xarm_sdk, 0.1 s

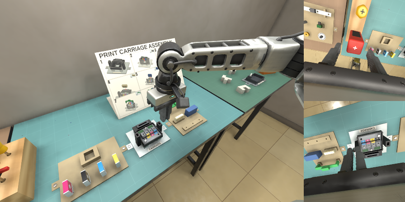R 394 -159 123, 0 -1 -100, -26 96 -1, 8. L 355 315 248, 0 0 -100, 26 -97 0, 64. Base. Camera 121 -25 451, 73 -23 -65, -30 -95 0
right.set_servo_cartesian([394.2, -159.4, 123.4, -179.4, -0.3, -164.7])
right.set_gripper_position(64)
left.set_servo_cartesian([354.7, 315.4, 248.2, 179.9, 0.0, 15.2])
left.set_gripper_position(496)
base.move(0.0, 0.0, 0.0)

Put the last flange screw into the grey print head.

right.set_servo_cartesian([391.3, -138.4, 99.8, -179.6, -0.2, -164.7])
right.set_gripper_position(60)
left.set_servo_cartesian([354.6, 315.6, 247.9, 179.9, 0.0, 15.2])
